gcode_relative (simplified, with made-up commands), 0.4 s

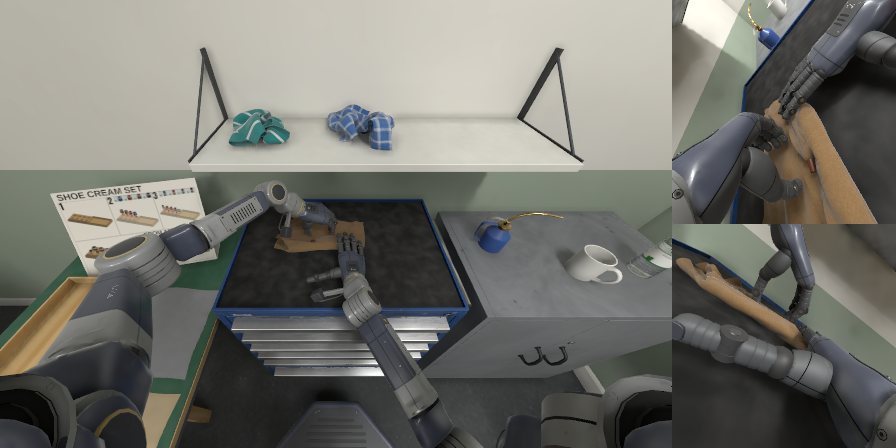R 528 -20 920, 45 9 -89, 89 4 46, 96, tips 122 3 33, 27 146 94, 4 154 100, -18 147 94, -40 123 85. L 629 56 981, 21 -1 -98, -16 99 -5, 56, tips 15 -11 124, 21 -83 125, 4 -82 126, -12 -83 122, -28 -85 109. Base. Head 0 46. Camera 114 1 1549, 70 0 -72, 0 -100 0

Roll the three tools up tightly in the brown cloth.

T1 G91 G1 X7.2 Y-1.2 Z-0.7
T2 G91 G1 X1.7 Y0.1 Z0.5 A0.0 B0.0 C0.0 S56.3
